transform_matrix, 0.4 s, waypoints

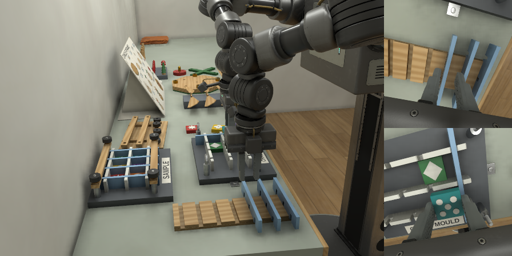R 448 25 844, 0 0 -100, -9 -100 0, 43. L 485 331 851, 0 0 -100, -100 7 0, 24. Base. Camera 735 1076 1304, -14 -91 -39, -98 17 -4
right matrix: 0.996 -0.089 0.001 0.448 -0.089 -0.996 -0.004 0.025 0.001 0.004 -1.000 0.844; gripper: 0.043
left matrix: -0.075 -0.997 -0.003 0.485 -0.997 0.075 -0.002 0.331 0.003 0.003 -1.000 0.851; gripper: 0.024
base: 0.000 0.000 0.000

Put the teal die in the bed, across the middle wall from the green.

right matrix: 0.996 -0.090 0.005 0.445 -0.090 -0.996 0.000 0.042 0.005 -0.001 -1.000 0.835; gripper: 0.033
left matrix: -0.075 -0.997 -0.003 0.485 -0.997 0.075 -0.002 0.330 0.003 0.003 -1.000 0.851
